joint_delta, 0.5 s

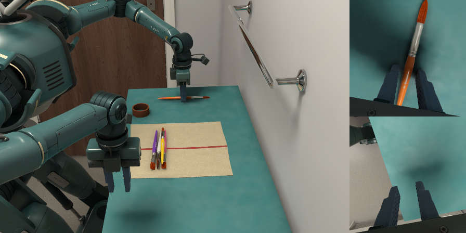R joints 112 76 -116 137 -90 82 -30, 306 -276 93, 1 1 -100, 100 0 1, 26. L joints 94 57 -112 99 -91 71 44, 462 307 13, 1 1 -100, 4 -100 -1, 27. Torso joints 336. Base. Camera 451 -951 679, -2 86 -51, 100 0 -3

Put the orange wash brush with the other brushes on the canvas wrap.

L501503500505495498503482
